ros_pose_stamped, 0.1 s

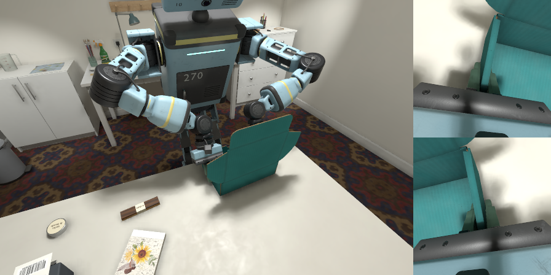R 511 -124 822, 50 2 -87, 6 -100 1, 15. L 502 115 824, 52 4 -85, 6 -100 -1, 9. Base. Camera 954 -303 1391, -74 27 -62, 36 93 -2
right_pose: {position: {x: 0.5114, y: -0.1241, z: 0.8223}, orientation: {x: -0.966, y: -0.032, z: -0.258, w: 0.001}}
right_gripper: {position: 0.0147}
left_pose: {position: {x: 0.5016, y: 0.1146, z: 0.8240}, orientation: {x: -0.962, y: -0.027, z: -0.272, w: 0.011}}
left_gripper: {position: 0.0092}
base: {forward: 0.0000, left: 0.0000, turn_left: 0.000}

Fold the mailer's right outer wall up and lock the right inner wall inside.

right_pose: {position: {x: 0.5152, y: -0.1258, z: 0.8001}, orientation: {x: -0.962, y: -0.027, z: -0.270, w: -0.011}}
left_pose: {position: {x: 0.4995, y: 0.1144, z: 0.8089}, orientation: {x: -0.958, y: -0.025, z: -0.284, w: 0.013}}
left_gripper: {position: 0.0063}
base: {forward: 0.0000, left: 0.0001, turn_left: 0.000}
